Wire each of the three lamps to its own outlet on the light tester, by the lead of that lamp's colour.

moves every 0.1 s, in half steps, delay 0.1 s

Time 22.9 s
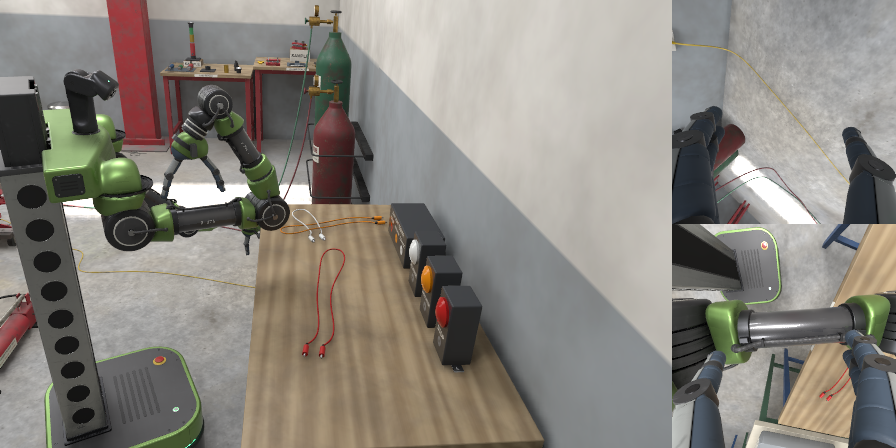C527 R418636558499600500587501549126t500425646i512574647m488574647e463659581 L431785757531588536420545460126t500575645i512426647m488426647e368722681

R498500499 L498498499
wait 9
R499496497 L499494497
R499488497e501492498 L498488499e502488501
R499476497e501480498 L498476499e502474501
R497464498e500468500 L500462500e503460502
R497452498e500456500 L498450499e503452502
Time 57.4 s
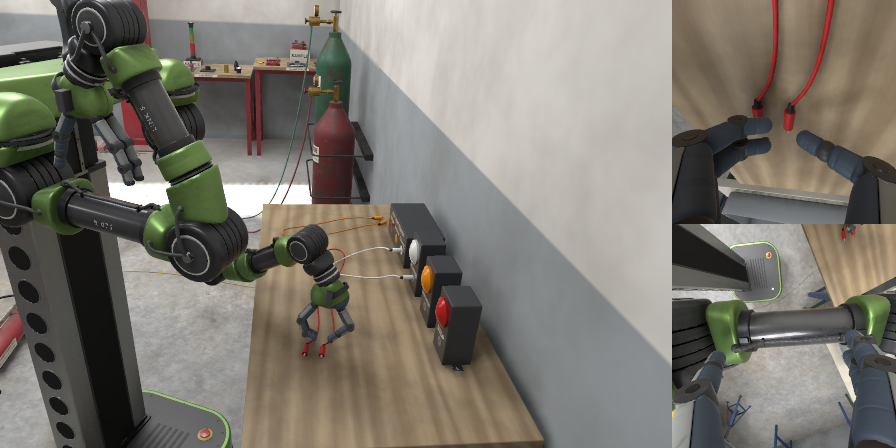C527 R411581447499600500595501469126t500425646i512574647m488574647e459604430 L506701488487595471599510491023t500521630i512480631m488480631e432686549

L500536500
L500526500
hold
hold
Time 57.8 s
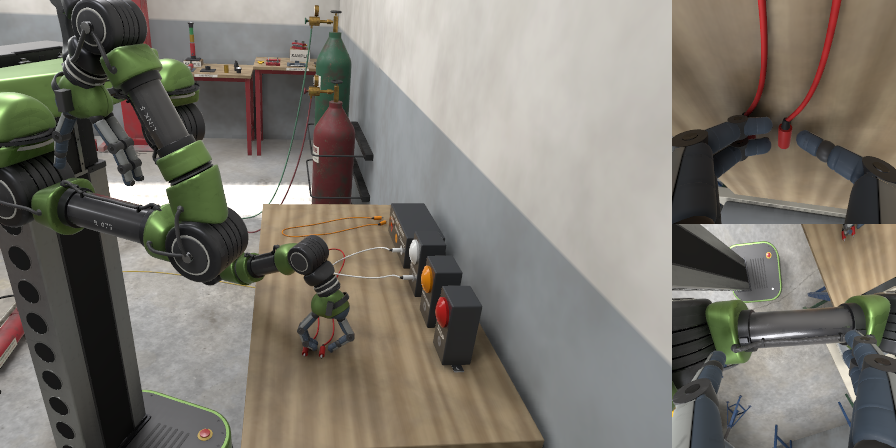C527 R411581447499600500595501469126t500425646i512574647m488574647e459604430 L507707488487595471599510491023t500521630i512480631m488480631e431686550

L499502502
hold
hold
hold
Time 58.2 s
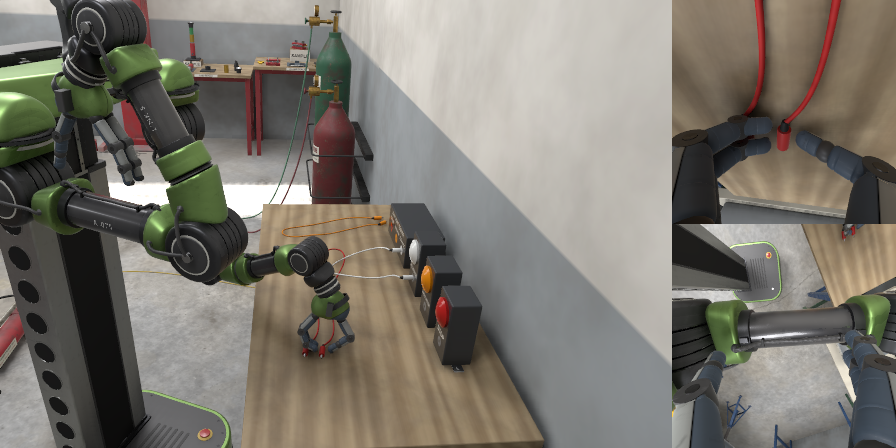C527 R410581447499600500595501469126t500425646i512574647m488574647e459604430 L507707488488595471599510491023t500520629i512480631m488480631e430686550

hold
Lt500495500i500505500m500505500
hold
Lt500495500i500505500m500505500
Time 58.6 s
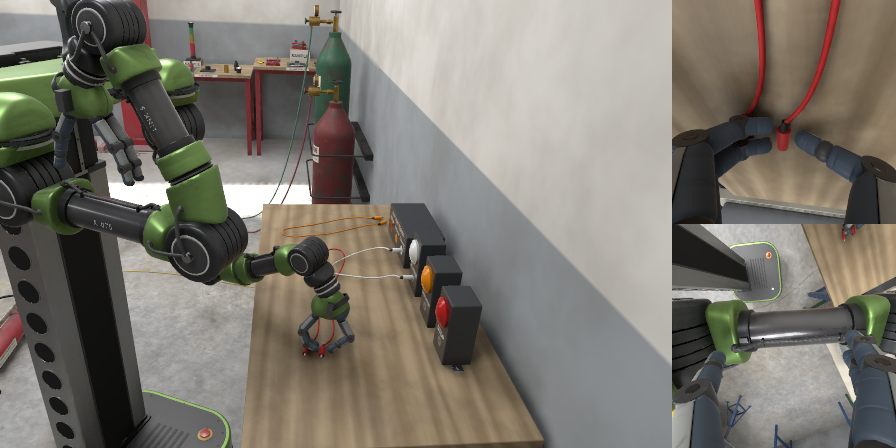C527 R410581447499600500595501469126t500425646i512574647m488574647e459604430 L507707488488595471599510491018t500518629i512482631m488483631e430687550

Lt500495500i500505500m500505500
Lt500495500i500505500m500505500
Lt500495500i500505500m500505500
Lt500501500i500505500m500501500
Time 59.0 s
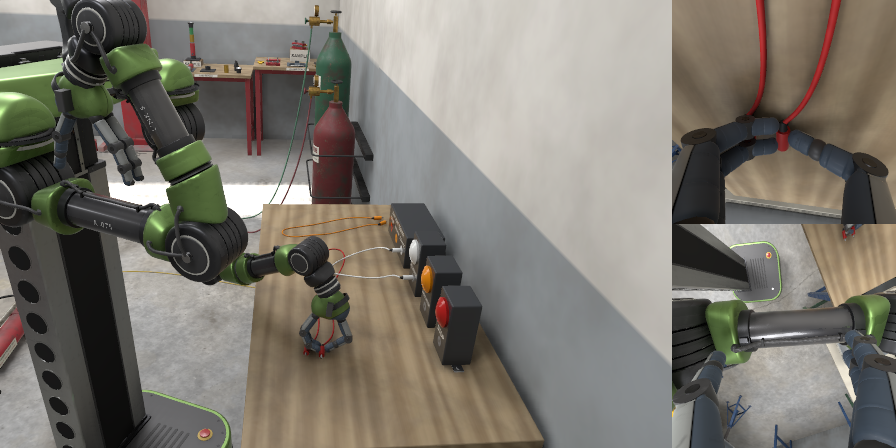C527 R410581447499600500595501469126t500425646i512574647m488574647e459604430 L507707488487595471599510491008t500512629i512487631m488487631e430686550

Lt500496497i500503498m500504497
Lt500487490i500510493m500512492
Lt500479483i500516489m500517488
Lt500479482i500518487m500519487
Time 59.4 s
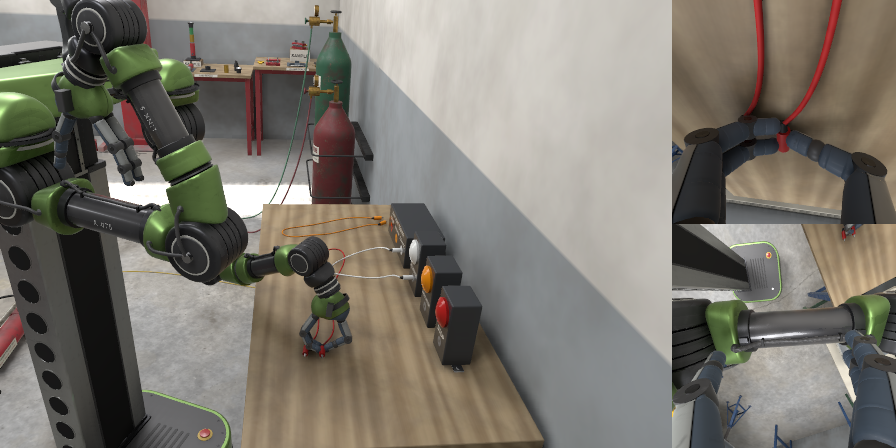C527 R411581447499600500595501469126t500425646i512574647m488574647e459604430 L507707488487595471599510491004t500510627i512488631m488488631e430687550

Lt500480485i500518488m500520487
hold
Lt500481486
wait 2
L497492501
L500482500
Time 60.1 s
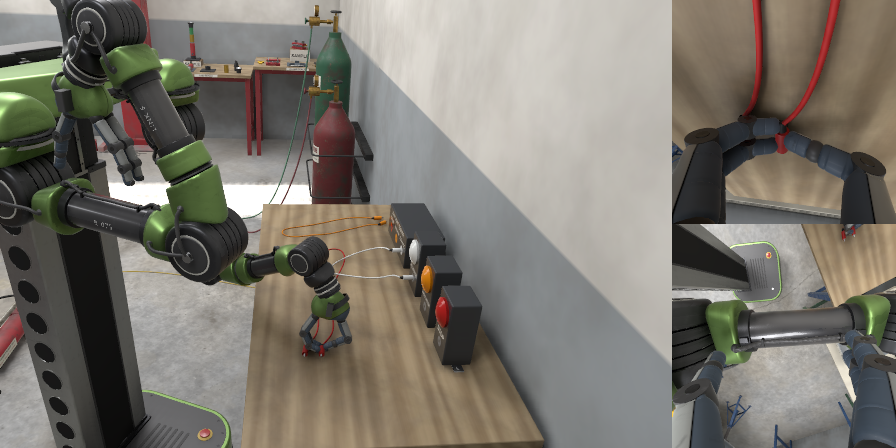C527 R411581447499600500595501469126t500425646i512574647m488574647e459604430 L507707488487595471599510491004t500509626i512488631m488487631e430687550

L507462500500490500500
L518446497501476503500
L538436493502454508500
L559434490502436511500
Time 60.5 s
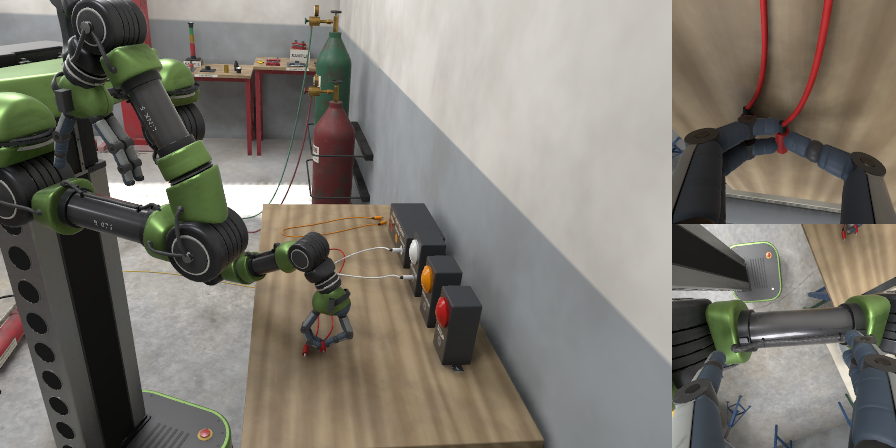C527 R411581447499600500595501469126t500425646i512574647m488574647e459604430 L508703488489595471599511495004t500509626i512488631m488487631e432686549

L577440490500420514500
L589450495498410515500
L595464499493406515500
L598476503490404512500
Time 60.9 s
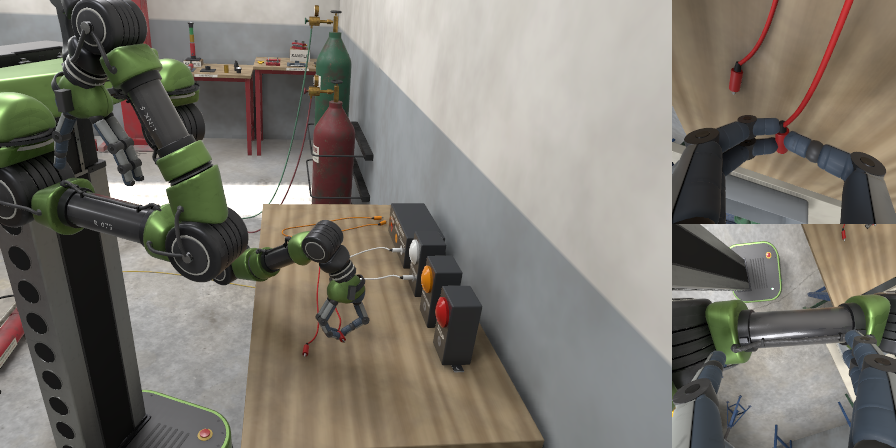C527 R411581447499600500595501469126t500425646i512574647m488574647e459604430 L519694486494594467592518534004t500509626i512488631m488487631e443679541

L601486505486404510500
L603494509485404509500
L604504512483406508500
L603514514481406507500
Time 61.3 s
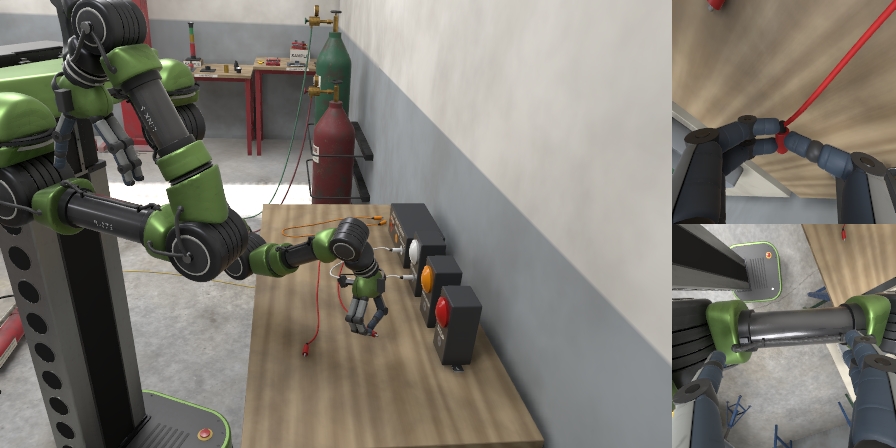C527 R411581447500600500595501469126t500425646i512574647m488574647e459604430 L535691487506592461562527574004t500509626i512488631m488487631e454672537

L600526514480410506500
L597534515481416504500
L593536514483434504500
L584532513487454501500
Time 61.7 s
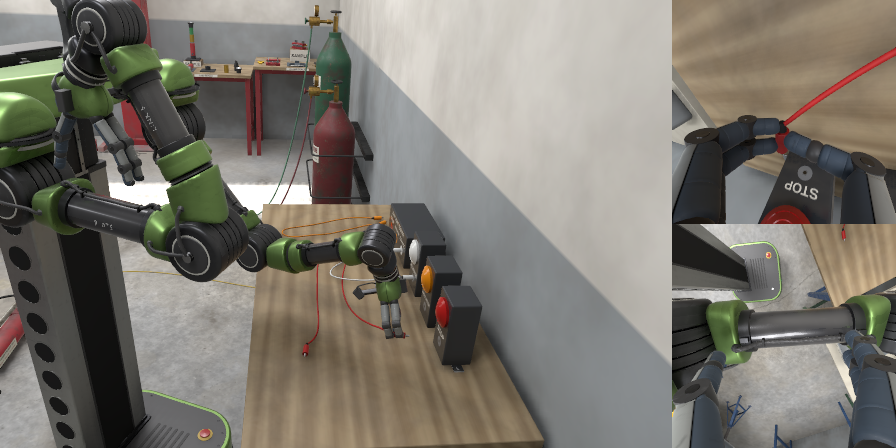C527 R411581447500600500595501469126t500425646i512574647m488574647e459604430 L552695488523588458518538591004t500509626i512488631m488487631e463664535

L565522510493474500500
L545514507
L526506504
hold
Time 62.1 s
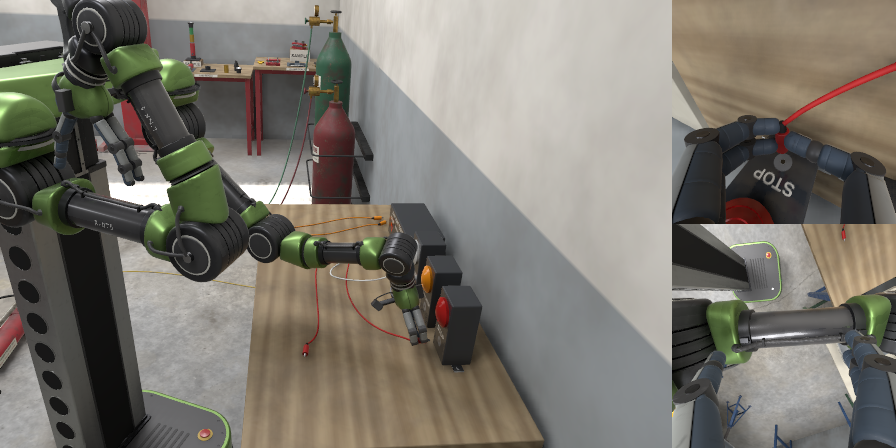C527 R411581447499600500595501469126t500425646i512574647m488574647e459604430 L564699490530586459499543590004t500509626i512488631m488487631e471656535

hold
hold
hold
L503498502
L509498501499500502500
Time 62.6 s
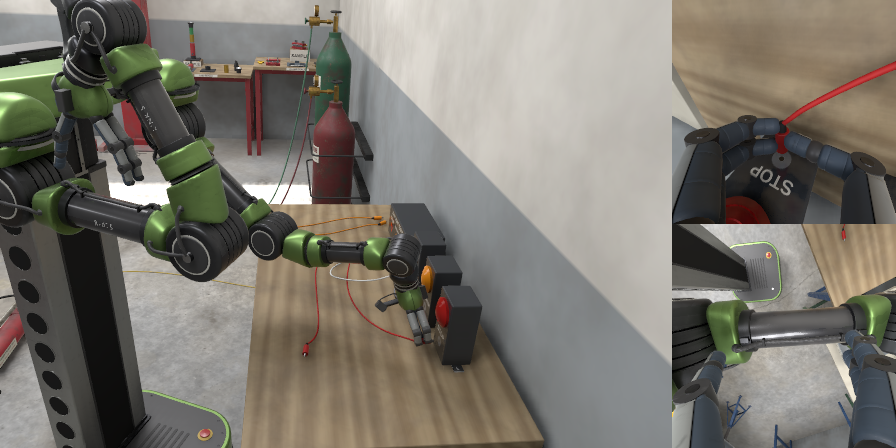C527 R411581447500600500595501469126t500425646i512574647m488574647e459604430 L566700490531586459499543590004t500509626i512488631m488487631e472655535

L516498501
L521498501498500503500
L522496502498500503500
L521496504
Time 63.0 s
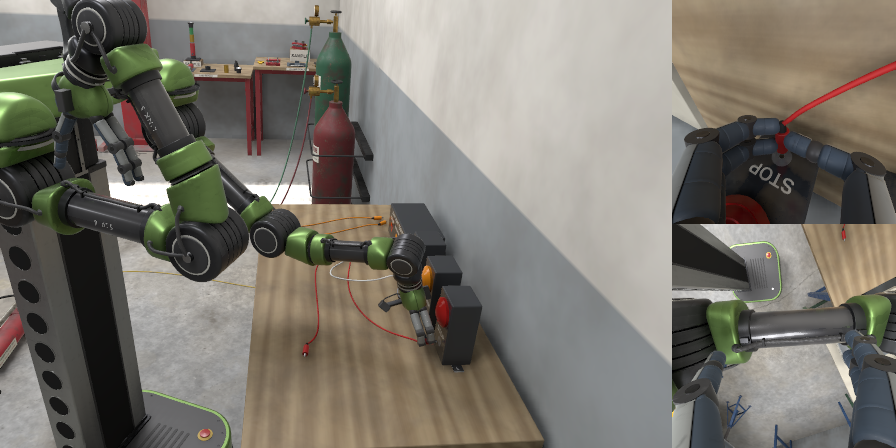C527 R411581447499600500595501469126t500425646i512574647m488574647e459604430 L568700490530586459499543590004t500509626i512488631m488487631e474652534

L521496504500500504500
L521496504
L523496505
L519498503499498502500
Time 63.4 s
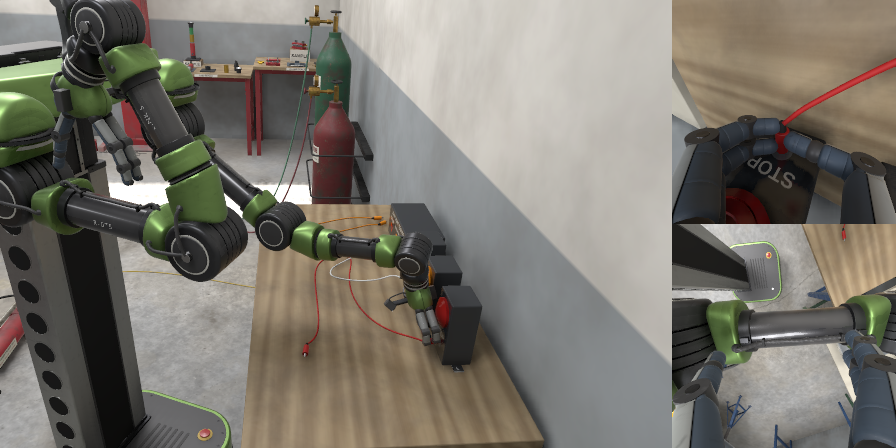C527 R410581447500600500595500469126t500425646i512574647m488574647e459604430 L571700490528587458498544590004t500509626i512488631m488487631e478647534

L517496504
hold
hold
hold
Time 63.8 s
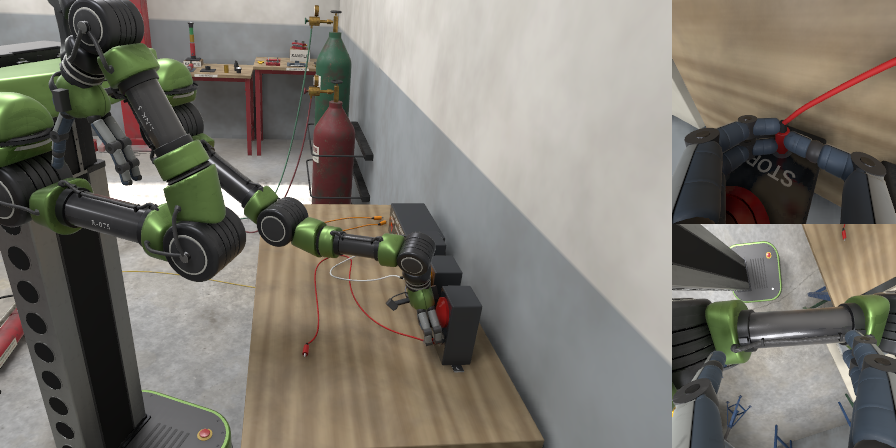C527 R410581447500600500595500469126t500425646i512574647m488574647e458604430 L572700490527587458497544590004t500509626i512488631m488487631e479645534

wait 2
L515496502t500484488i500516489m500518488
L512496503t500494496i500507495m500509494
L508498503t500507502i500496499m500498498
L503496502t500512504i500492500m500493499
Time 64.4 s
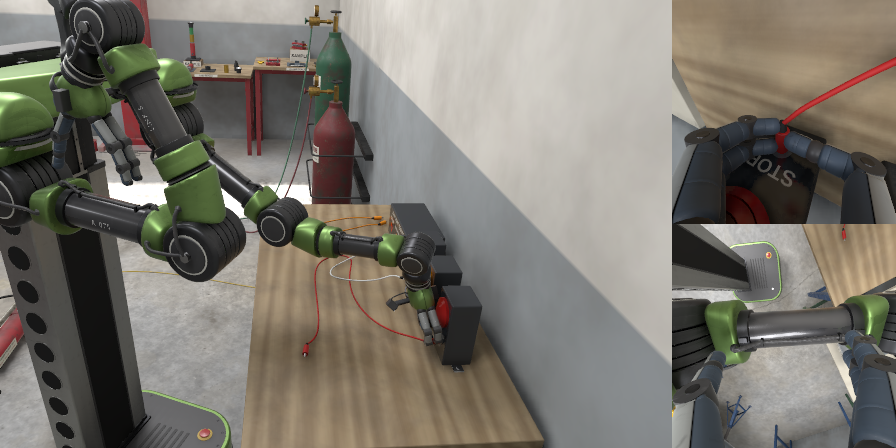C527 R410581447500600500595500469126t500425646i512574647m488574647e459604430 L572700490527587458497544590004t500509626i512489631m488487631e479645534

L494494501t500513505i500491501m500492500
L483488501501502503500i500493501m500492501
L466474497t500503501i500497501
L447462497502508504500t500499500i500501500m500496500
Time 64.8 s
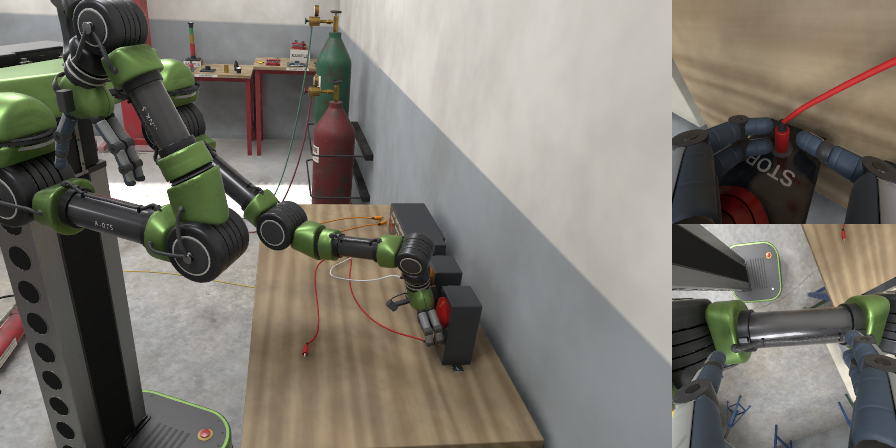C527 R411581447499600500595501469126t500425646i512574647m488574647e459604430 L572700490529586458497544590024t500521630i512480631m488481630e477648534

L426452493504520500500i500501500m500501500
L409450494510536499500
L393454493515556495500
L381462493519570493500
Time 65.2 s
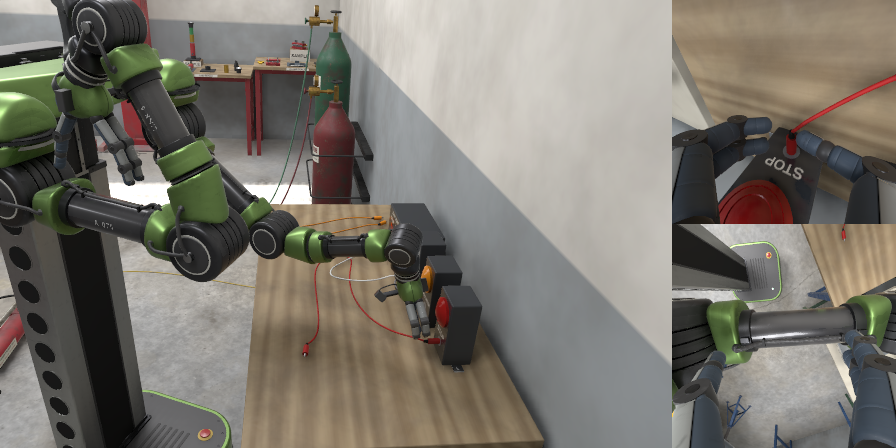C527 R411581447499600500595501469126t500425646i512574647m488574647e459604430 L562693489524587458505542591024t500521630i512480631m488479631e472655534

L371474494520580491500m500501500
L368484494520584491500
L366492495519586489500
L366500498519588489500
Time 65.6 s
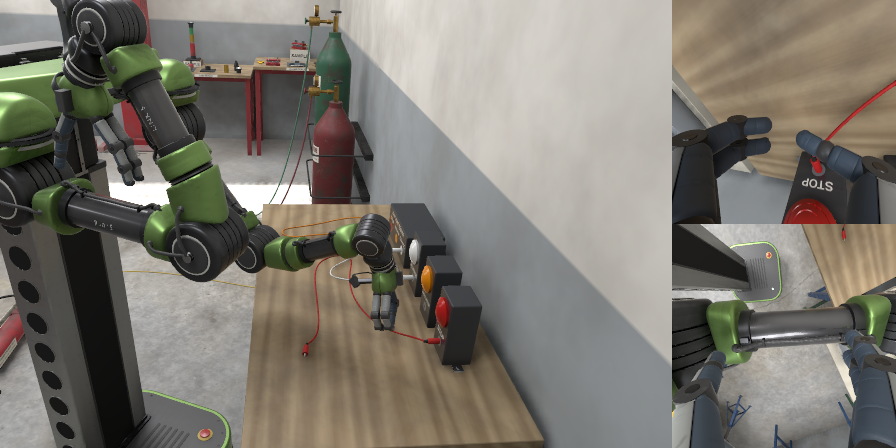C527 R411581447499600500595501469126t500425646i512574647m488574647e459604430 L542688488512591460543532584023t500520630i512480631m488480630e460667535

L370506500518588487500
L373510502518588487500
L379516503516588486500
L382524506516586486500
